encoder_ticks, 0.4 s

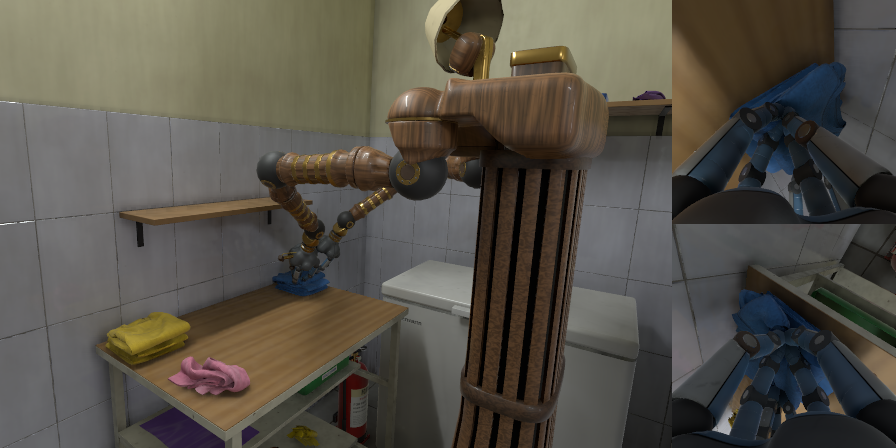R joints 50 92 -126 94 63 -26 -91, 811 -299 72, 50 21 -84, -82 45 -37, 3, tips 0 -10 180, 13 0 181, -2 13 181, -9 0 180. L joints 2 91 -125 83 56 -43 -50, 782 -161 72, 49 -21 -85, 82 46 35, 0, tips 0 7 182, 13 1 182, -2 -12 180, -11 -1 184. Torso joints 382. Base. Camera -273 1060 592, 57 -81 -17, -81 -58 3
2613,3099,620,3123,2762,1753,1018,3,0,-10,180,13,0,181,-2,13,181,-9,0,180,2075,3088,622,2992,2690,1564,1479,0,0,7,182,13,1,182,-2,-12,180,-11,-1,184,382,0,0,2048

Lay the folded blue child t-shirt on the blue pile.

2624,3095,623,3140,2740,1743,1033,0,0,2,173,-4,0,171,0,-4,172,7,0,171,2079,3087,623,3012,2676,1553,1496,0,0,-8,175,-6,0,171,0,4,171,11,0,173,382,0,0,2048
